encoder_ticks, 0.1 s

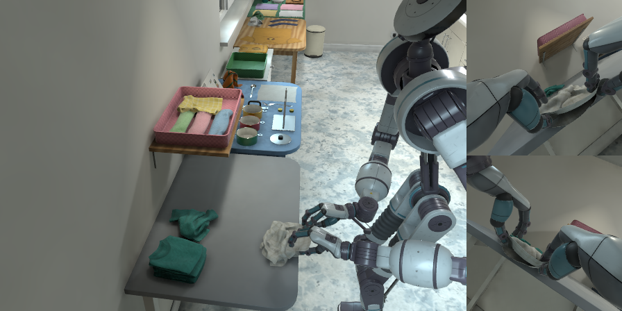R joints 9 29 -73 109 -93 -60 102, 350 82 763, 77 21 -60, 58 17 80, 0, tips 20 47 154, 29 64 155, 4 61 155. L joints -29 29 -8 121 -121 -10 138, 384 215 782, 68 -17 -72, -69 19 -70, 31, tips 21 -32 153, 30 -84 154, 6 -84 154. Torso joints 538. Base. Camera 456 1285 1892, 13 -82 -56, -99 -15 -1
2145,2381,1221,3291,989,1370,3204,0,20,47,154,29,64,155,4,61,155,1720,2379,1958,3429,671,1931,3615,31,21,-32,153,30,-84,154,6,-84,154,538,0,0,2048

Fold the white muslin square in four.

2146,2381,1221,3292,989,1371,3203,0,25,81,139,29,40,144,7,50,149,1717,2393,1962,3427,658,1921,3640,31,21,-31,153,30,-84,154,6,-84,155,537,0,0,2048
